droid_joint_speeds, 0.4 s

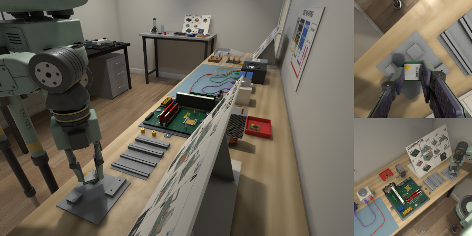R joints 105 100 -74 126 -73 97 -117, 507 -246 65, 0 -1 -100, 65 76 -1, 29. Torso joints 619. Base. Camera 824 -479 410, -32 80 -51, 93 37 1

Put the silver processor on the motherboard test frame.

[-0.48, 0.27, -0.01, 0.14, 0.23, -0.23, 1.13, 0.79, -0.001, 0.000, 0.000, 0.000]
